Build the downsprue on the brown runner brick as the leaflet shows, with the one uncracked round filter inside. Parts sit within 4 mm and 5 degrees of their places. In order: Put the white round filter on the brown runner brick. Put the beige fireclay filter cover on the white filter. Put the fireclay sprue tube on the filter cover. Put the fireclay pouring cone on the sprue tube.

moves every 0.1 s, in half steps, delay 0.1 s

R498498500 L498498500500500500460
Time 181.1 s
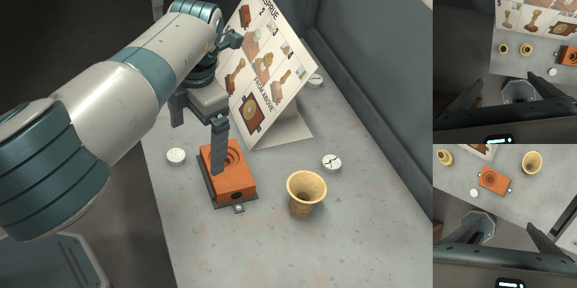C549 R493659388500600500556500417128e460574310 L455664513500600500556500417128e376610543

R498498491 L499504494500502498460
R499498475 L502512482500506498460
R503498447 L508526461503512495488
R507498418 L515540438506518493500
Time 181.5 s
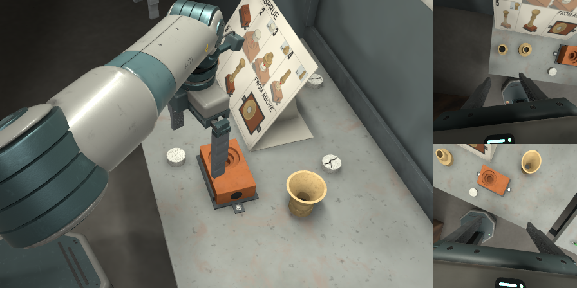C549 R493659384500600500557500418128e459576307 L456666511501600501554500416078e377610543

R512498396 L522556417506524491500
R512498386 L527566401506530489500
R511498398 L528572396505532487500
R506498422 L529574394503534484500e551534472
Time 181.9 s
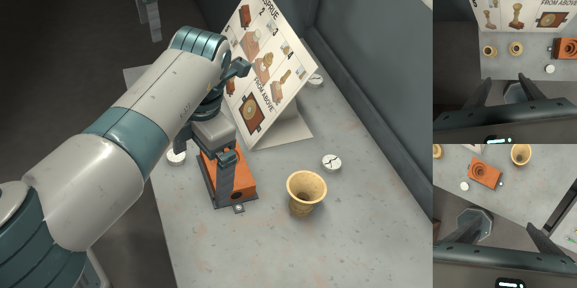C549 R495659366500600501556501417128e455586291 L461677495507600504540501408078e385615539

R504498452 L529574394503534484500
L529574392503532484500
R498498491 L529572390501532484500
L529572390501532486500
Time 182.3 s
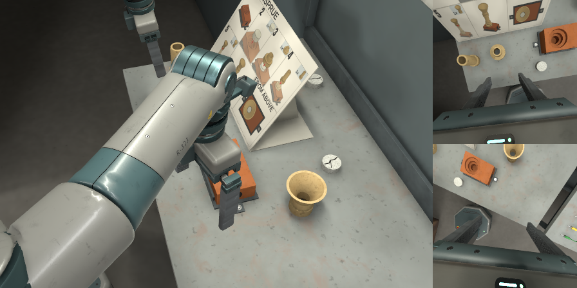C549 R496659360500600500556500417128e453590286 L466690477517599504521501402078e394621533

L529572390501534486500
L530574388501534484500
L530574388499534484500
L530572388497534483500
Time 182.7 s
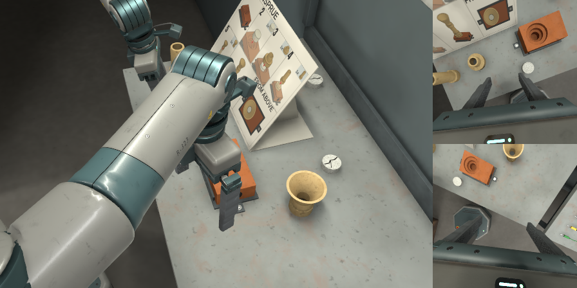C549 R496659360500600500556500417128e453590286 L473704455526596500499501400078e404629525

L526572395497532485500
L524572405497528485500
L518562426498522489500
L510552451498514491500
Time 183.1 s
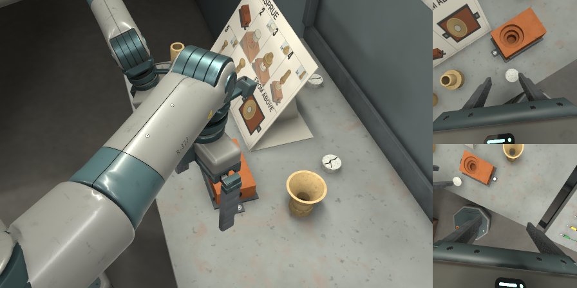C549 R496659360500600500556500417128e453590286 L477716440532594495483500401078e411639516

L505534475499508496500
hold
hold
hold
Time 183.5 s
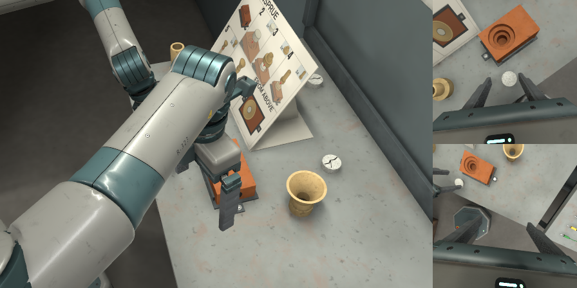C549 R496659360500600500556500417128e453590286 L478720438534594494481500402078e413642514

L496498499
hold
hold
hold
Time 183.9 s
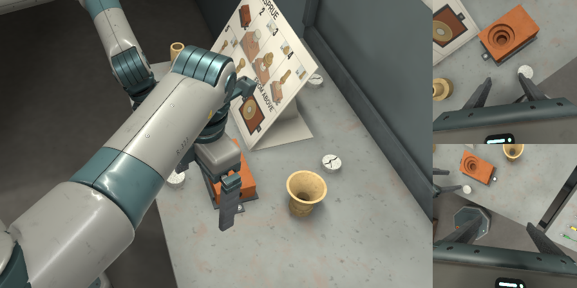C549 R496659360500600500556500417128e453590286 L478720438534594494481500402078e413642514

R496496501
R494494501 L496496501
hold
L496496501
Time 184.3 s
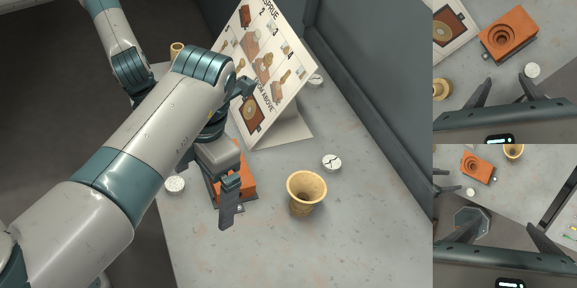C549 R496658360500600500556500417128e453590286 L478720438534594494481500402078e413642514

hold
hold
L498498489
L498498473
L499500449
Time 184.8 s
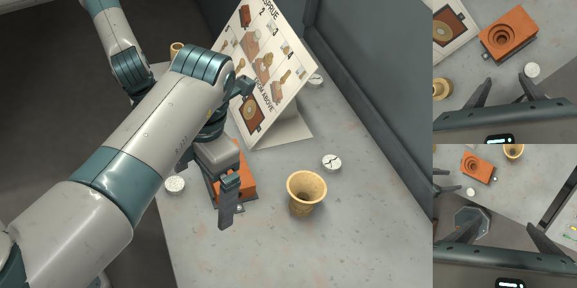C549 R496658360500600500556500417128e453590286 L478719436534594493481500402078e413642513

L499500428
L499502410
L499504406
L499516420
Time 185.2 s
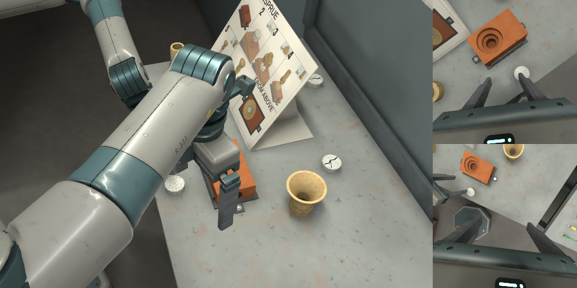C549 R496658360500600500556500417128e453589286 L478720425533594494481500402078e419643502

L498530442
L499538467
L499536485
L497522495
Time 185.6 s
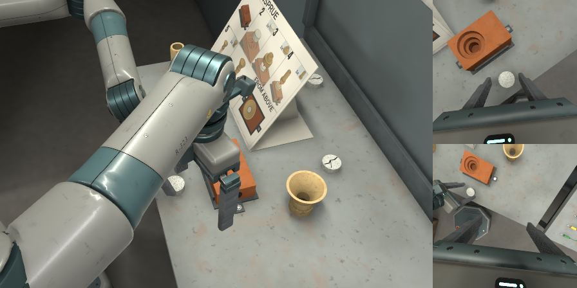C549 R496658360500600500556500417128e453589287 L478725415533594494481500402078e422647496

hold
hold
hold
L498498502500500500462
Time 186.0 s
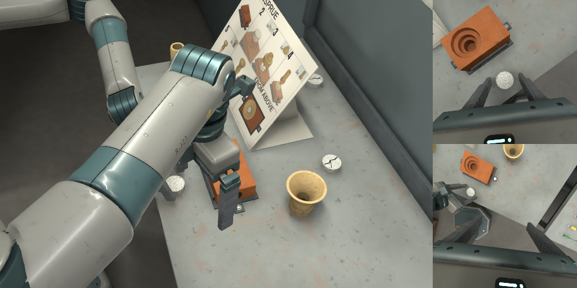C549 R496658360500600500556500417128e453589286 L478727415534594494481500402078e422648496

hold
hold
L498498500
L498496500
L498484500
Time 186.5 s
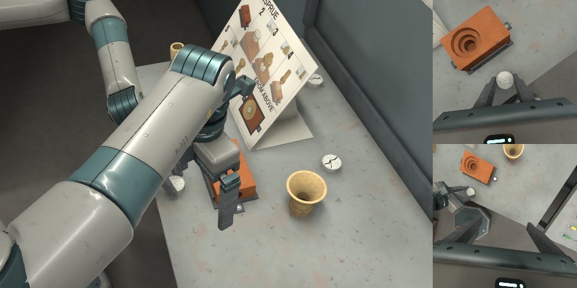C549 R496658360500600500556500417128e453589286 L478727415533594494481500402048e422648496

L498468502
L500438502
L505416505
L514408509
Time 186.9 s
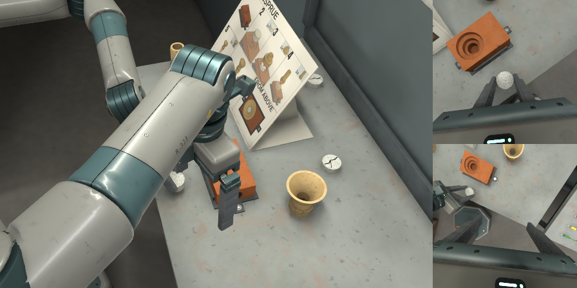C549 R496658360500600500556500417128e453589286 L479717415534594494481500402048e422642496

L530414514
L550436525
L570458535
L592480546
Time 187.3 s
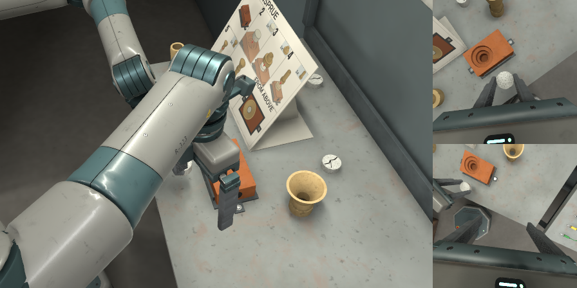C549 R496658360500600500556500417128e453589286 L486707419533594494481500402048e422636496

L605492553
L603504553
L592512550
L564522536
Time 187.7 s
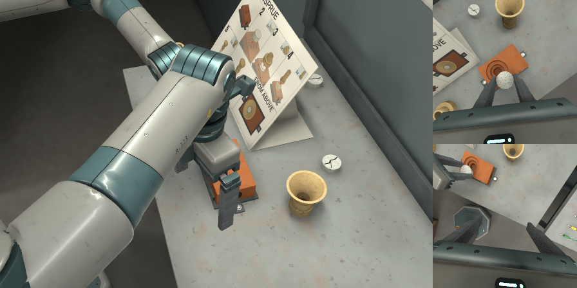C549 R496658360500600500556500417128e453589286 L506708428532594493481500402048e423638494

L536526522
L514522509
hold
hold
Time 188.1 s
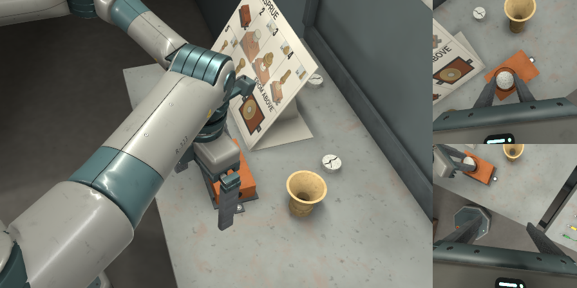C549 R496658360500600500556500417128e453589286 L509712430533594494481500402048e424641492

hold
hold
L498508500
L498518500
L496528501
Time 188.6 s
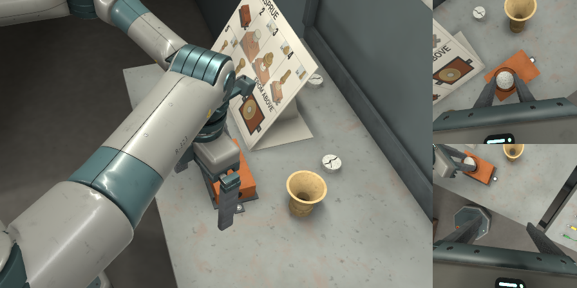C549 R496658360500600500556500417128e453589286 L509713430533594494481500402048e424642492

L496528501
L498526502
L498522502
hold
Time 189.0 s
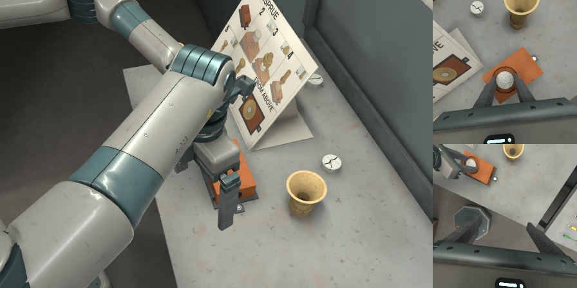C549 R496658360500600500556500417128e453589286 L509718430533594494481500402048e424644492

L496506499
hold
hold
L498500500500500500510
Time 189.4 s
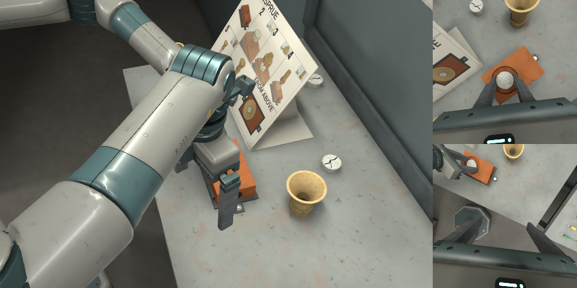C549 R496658360500600500556500417128e453589286 L509719430534594494481500402048e424645492

L498500500500500500505
hold
hold
hold
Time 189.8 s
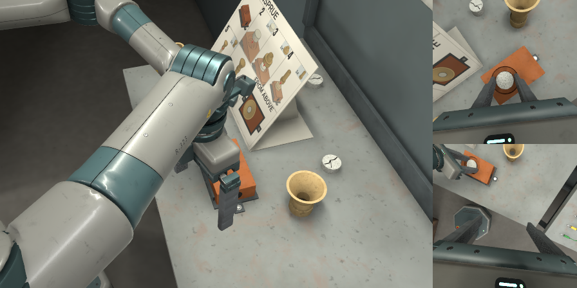C549 R496658360500600500556500417128e453589286 L509719430533594494481500402053e424645492

L496496501
L496488501
L496474501
L493456513498498498500
L484442536499496496500
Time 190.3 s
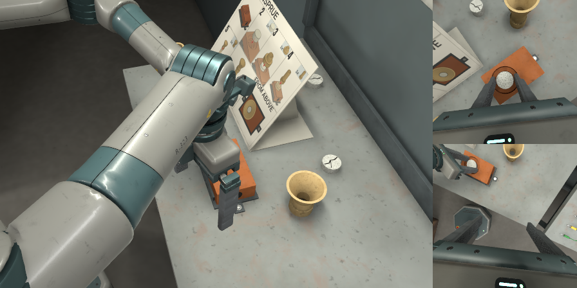C549 R496658360500600500556500417128e453589286 L509716430534594494481500402053e424643492

L471442568499492494500
L459456598499490494500
L452476619498486491500
L455490625498486491500
